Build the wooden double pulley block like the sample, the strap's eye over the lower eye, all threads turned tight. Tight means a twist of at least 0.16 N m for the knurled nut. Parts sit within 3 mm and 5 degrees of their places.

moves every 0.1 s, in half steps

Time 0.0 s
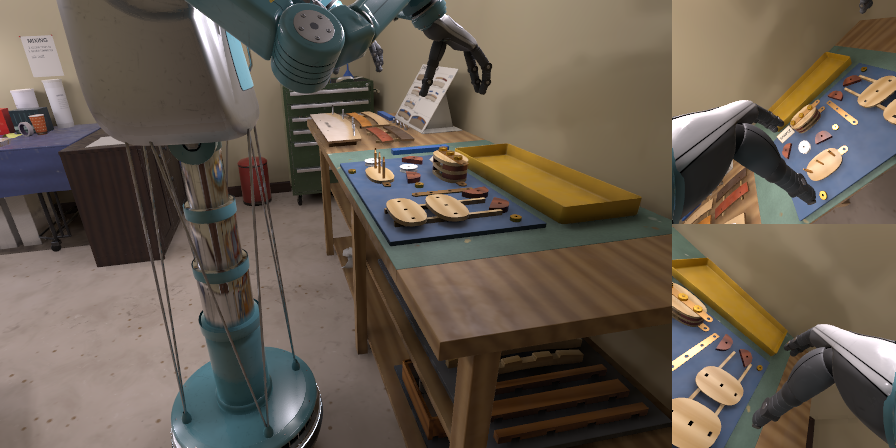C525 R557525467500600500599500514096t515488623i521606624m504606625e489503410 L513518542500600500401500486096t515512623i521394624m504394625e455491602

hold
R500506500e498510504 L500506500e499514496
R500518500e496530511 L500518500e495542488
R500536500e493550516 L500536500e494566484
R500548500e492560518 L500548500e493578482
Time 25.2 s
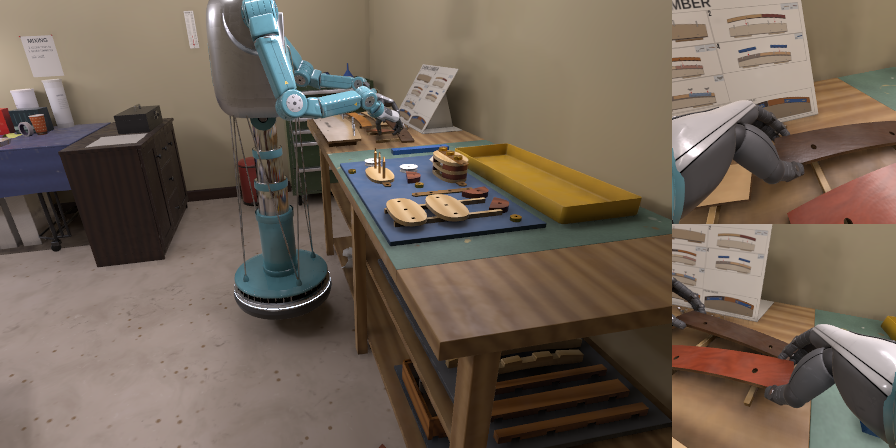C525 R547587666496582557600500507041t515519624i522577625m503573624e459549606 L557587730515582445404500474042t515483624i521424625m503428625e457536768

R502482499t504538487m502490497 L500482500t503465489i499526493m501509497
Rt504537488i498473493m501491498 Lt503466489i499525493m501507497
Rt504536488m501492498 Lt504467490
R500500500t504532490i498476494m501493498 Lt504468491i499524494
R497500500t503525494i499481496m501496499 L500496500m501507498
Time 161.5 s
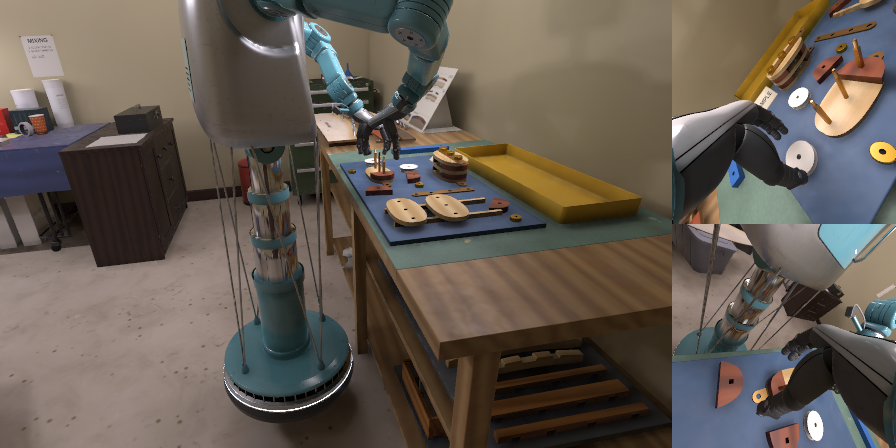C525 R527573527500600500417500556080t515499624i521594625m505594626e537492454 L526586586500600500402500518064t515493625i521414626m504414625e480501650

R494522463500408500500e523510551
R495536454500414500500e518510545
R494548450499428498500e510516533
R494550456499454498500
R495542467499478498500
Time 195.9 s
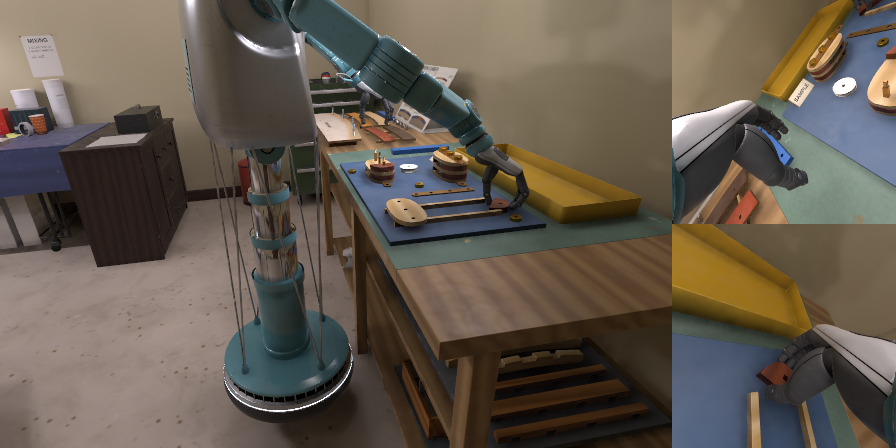C525 R595594482500600500589500454035t515522625i521572625m504573625e524514450 L530566613500600500402500518064t515493625i521414626m504414625e463485667

Rt500501499i500497500m500500499
Rt501506499i500500499m500500499
Rt501511498i500499499m500499499
Rt501512497i500496498m500497499
R500498500t500510498
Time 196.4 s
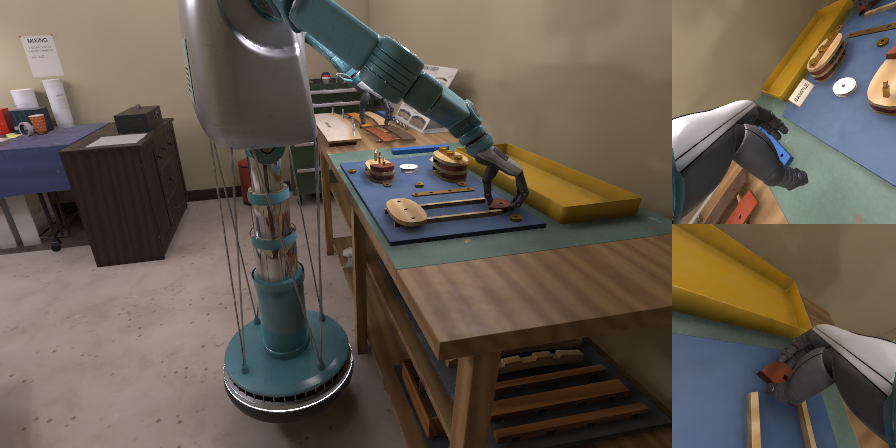C525 R595594482500600500589500454033t515524624i521571625m504574625e524514450 L530566613500600500402500518064t515493625i521414626m504414625e463485667

R500484500t500510498i499493499m500494499
R500470500
R500464500
R500468500
R501480502
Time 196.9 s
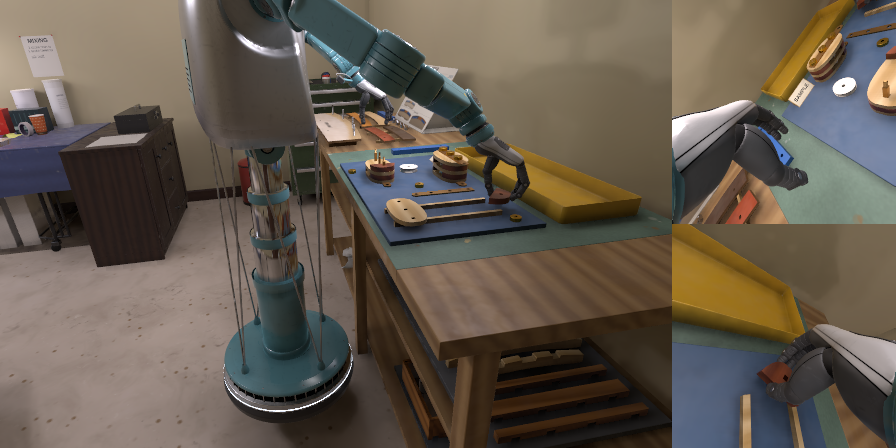C525 R595588483500600500589500454033t515523624i521571625m504573626e524511447 L530566613500600500402500518064t515493625i521414626m504414625e463485667

hold
hold
hold
R497474503500496500500
R492448509500492500500
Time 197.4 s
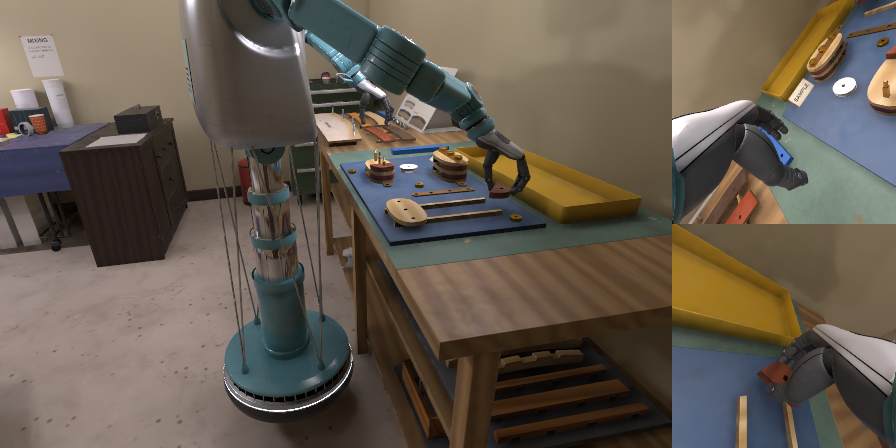C525 R595585483500600500589500454033t515523624i521570625m504573626e524510446 L530566613500600500402500518064t515493625i521414626m504414625e463485667

R480434525500480500500
R462436545500466500500
R445454565500450500500
R433478578500438500500
R428494585501434502500e494486487
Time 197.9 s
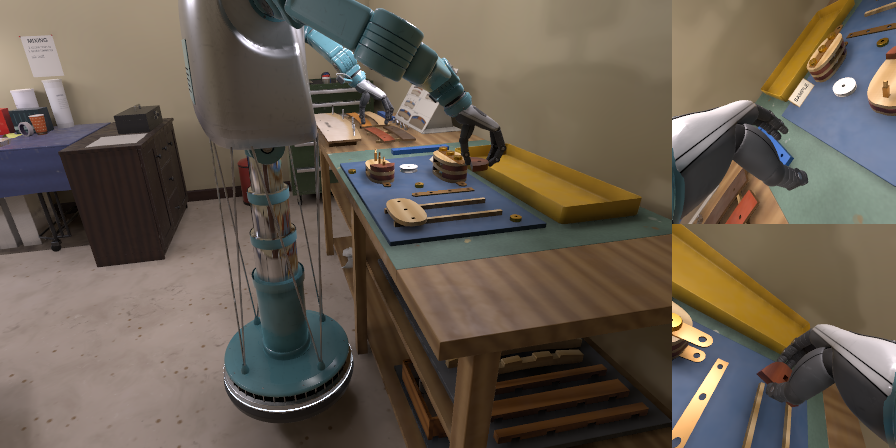C525 R584571496501600500599499489033t515523624i521570625m504573626e521503439 L530566613500600500402500518064t515493625i521414626m504414625e463485667

R425500588500432503500
R426500589501430502500t499511498i500494499m501495498
R426502589501430502500
R426500589500432500500
R426500589500432500500
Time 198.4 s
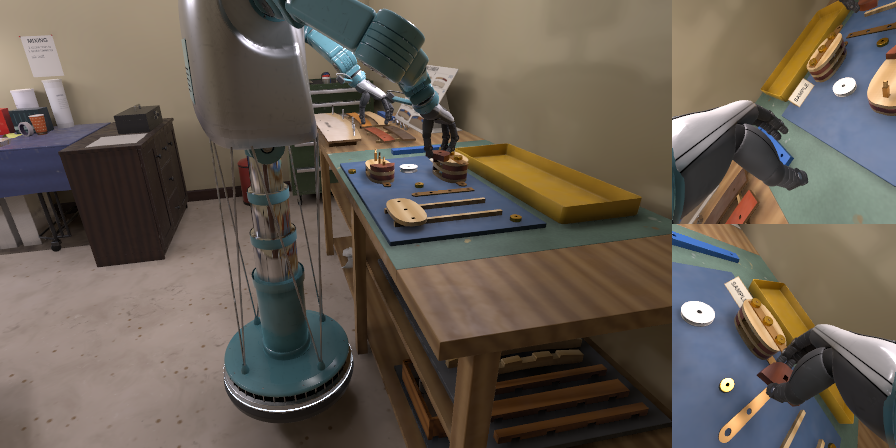C525 R562571522501600499583500556033t514523624i521570625m504573625e522504440 L530566613500600500402500518064t515493625i521414626m504414625e463485667

R426500589501432502500
R426500589501432502500e527508535
R425500588501432502500
R427500586500432500500
R428500588500432500500
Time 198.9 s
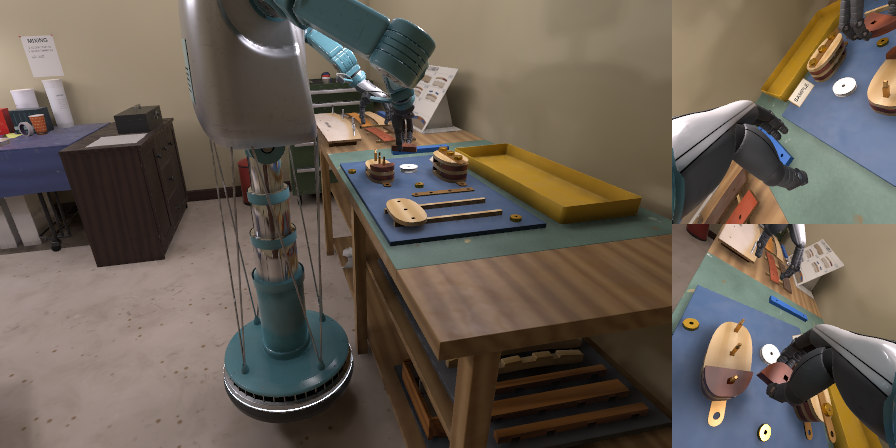C525 R542572546500600500534500594033t514523624i521570625m504573625e529507450 L530566613500600500402500518064t515493625i521414626m504414625e463485667

R429500587500432500500
R431502583501436502500
R437504575501442502500
R450508561500452500500
R464510544500464500500e518498558
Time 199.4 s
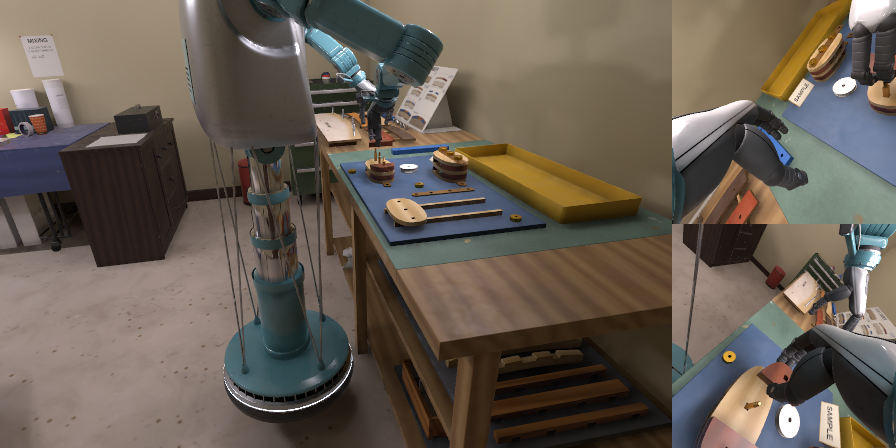C525 R525573565500600500482500598033t514523624i521570625m504573625e537509470 L530566613500600500402500518064t515493625i521414626m504414625e463485667

R480506523500482500500e510496531
hold
hold
R500500500
R500502500
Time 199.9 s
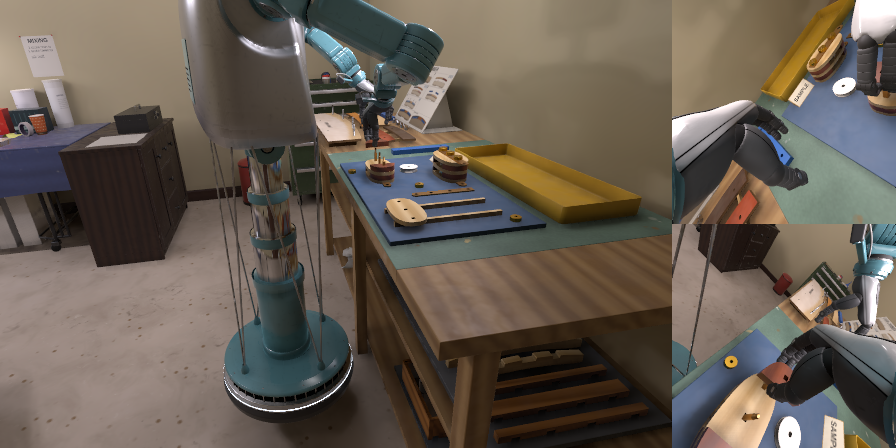C525 R524573567500600500478500597033t514523624i521570625m504573625e539509474 L530566613500600500402500518064t515493625i521414626m504414625e463485667

R500508500500504500500
R499516498500508500500
R499522498
R500524500
R500530500
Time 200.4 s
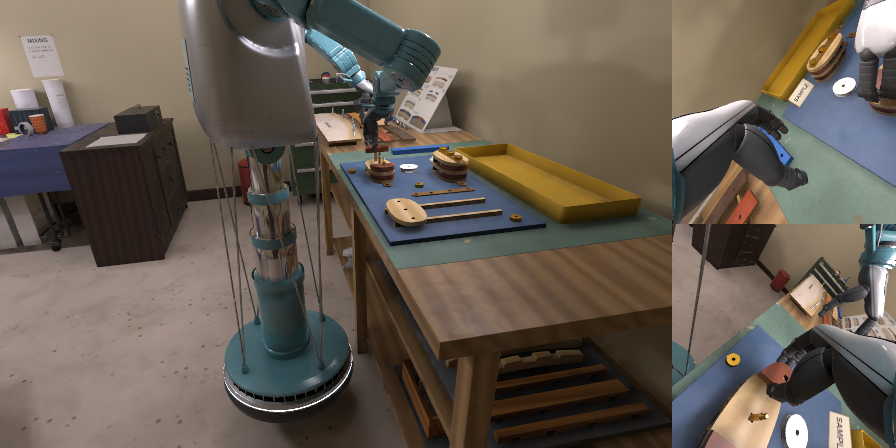C525 R524578567500600500481500598033t514523624i521570625m504573625e537511474 L530566613500600500402500518064t515493625i521414626m504414625e463485667

R500534500
R500536500t501511498
R500530500
R500520500
hold
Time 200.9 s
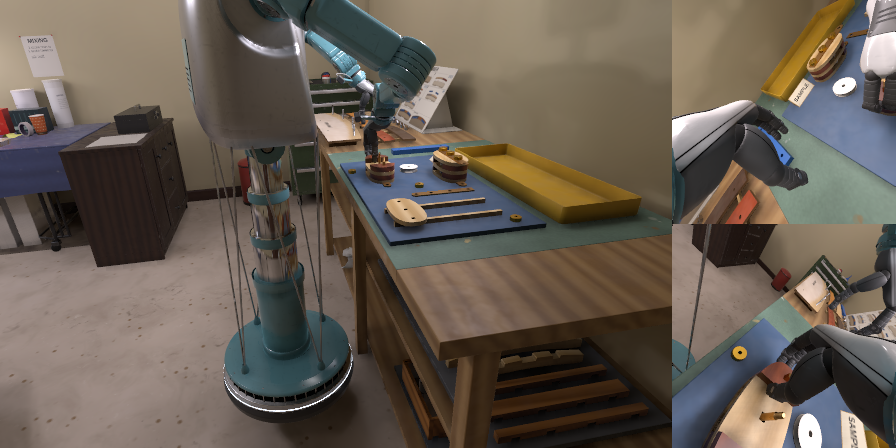C525 R524586567500600500481500598033t515523624i521570625m504573625e535515475 L530566613500600500402500518064t515493625i521414626m504414625e463485667

hold
R500500500t501508498i500496499m500496499
Rt500503500i500499500m500499500
Rt500499500i500501500m500501500
Rt500499500i500501500
Rt500498500i500502500m500502500
Rt500498500i500502500m500502500
Rm500502500
Ri500502500m500501500
R500496500m500499500 L502500496500502500500
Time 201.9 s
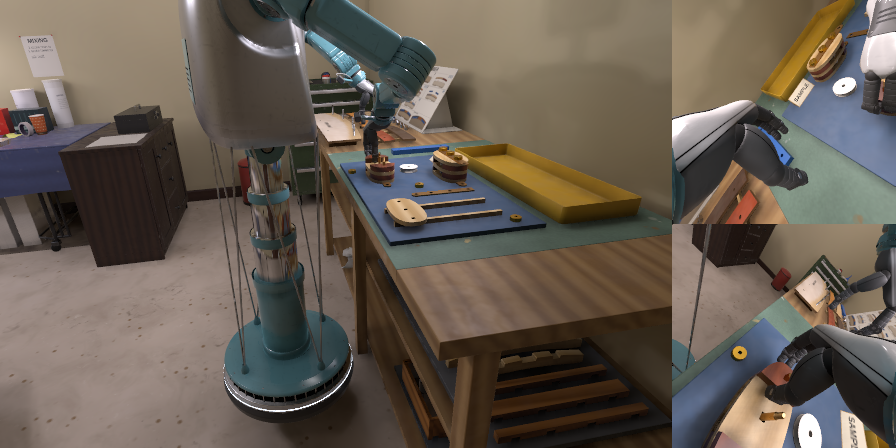C525 R524586567500600500481500598040t515520625i521574626m504576625e535515475 L530566613500600500402500518064t515493625i521414626m504414625e463485667

R500474500 L510506478500506500500
R502450496 L520512456500510500500
R503436476500488500500 L532518430500514500500
R507436449500472500500 L541522410500518500500e574516442
R511460414500454500500 L545526399500520500500e579516430
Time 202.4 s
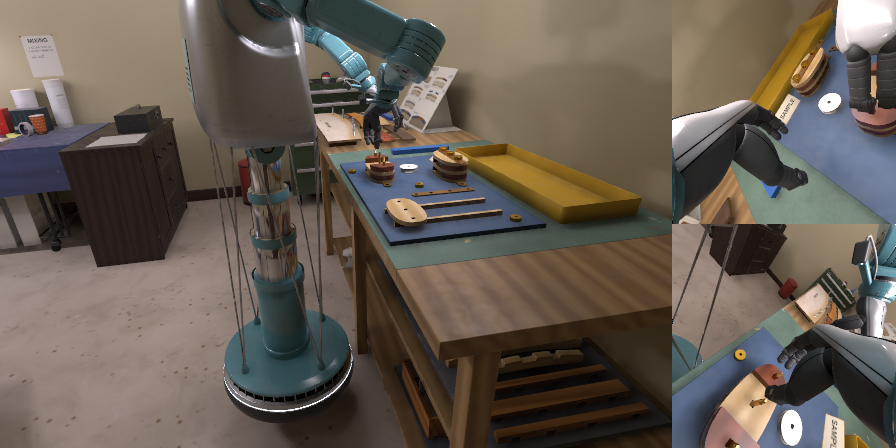C525 R525572559501600500468500595040t515519625i521574626m504575625e538507470 L538570596500600500405500530064t515493625i521414626m504414625e475488659

R514486388498442501500 L548526396502522499500
R515498376500434503500 L547526394500522500500
R517500375500432503500 L546526397500520500500
R516502374500432500500 L543534408500518500500e551520412
R516502374500432500500 L536542422499516498500e539524417
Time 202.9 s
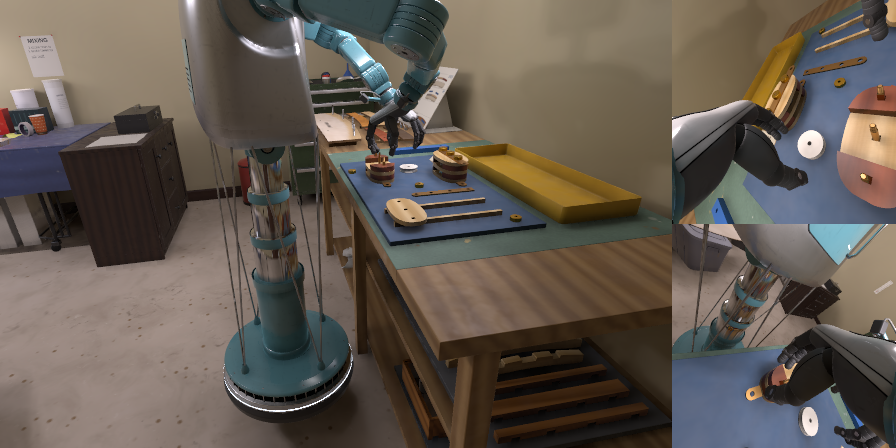C525 R529571530501600501424500565040t515519625i521574626m504575625e535497452 L549578572499600500411499546064t515493625i521414626m504414625e493494636

R516500374498432501500 L524546448499512498500
R517502375498432501500 L512542474
R517504378498434501500 L503526492
R515508379497440500500e484480472
R514518388497448500500
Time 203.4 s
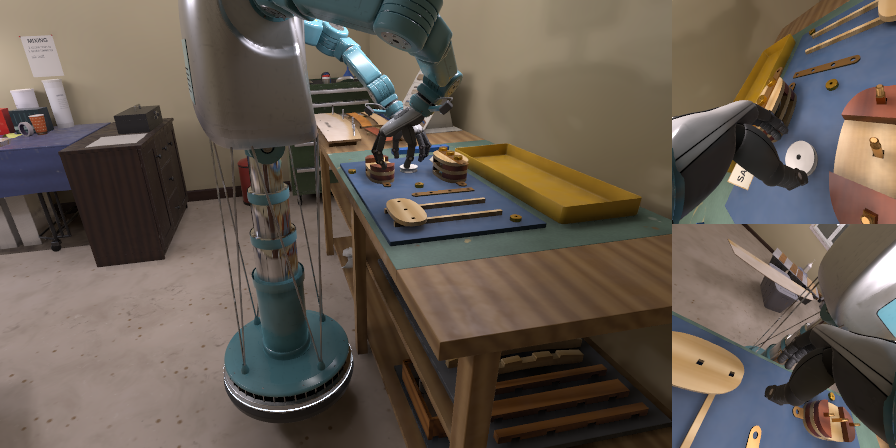C525 R533572498500600501401500512040t515519625i521574626m504575625e530492442 L552586564499600500414500550064t515493625i521414626m504414625e495499627

R514526396497456500500
R512536406498466501500
R510542420498476501500
R508542438499486498500
R505536456
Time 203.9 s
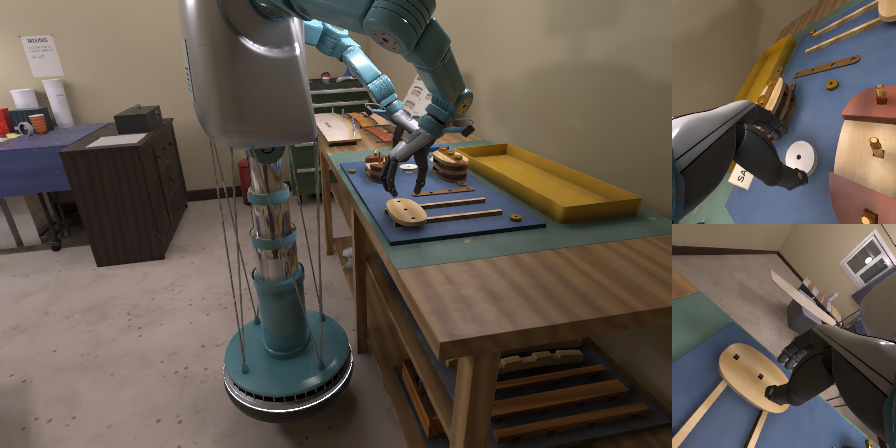C525 R536582474500600501401500484040t515519625i521574626m504575625e526492438 L552586564500600500414500550064t515493625i521414626m504414625e495499627

R503522476
hold
R500500500
hold
L500502500
L500518500
